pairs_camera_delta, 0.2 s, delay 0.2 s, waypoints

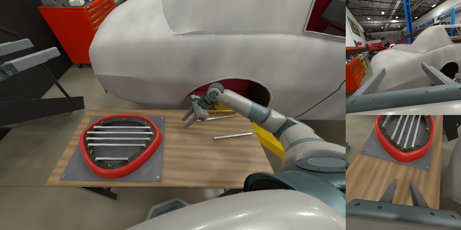R 70 47 763, -48 59 64, -11 -77 63, 44. L -431 -219 420, 43 -65 63, 90 34 -26, 128. Base. Camera 731, 0 -63 -77

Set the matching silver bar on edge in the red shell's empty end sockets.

R: position x=+103 y=-39 z=+32 rotation rx=+0.1 ry=+2.1 rz=+1.0 | L: position x=+0 y=+0 z=+0 rotation rx=+0.2 ry=+0.2 rz=+0.2 | base forward=+0 left=+0 turn_left=+0.0
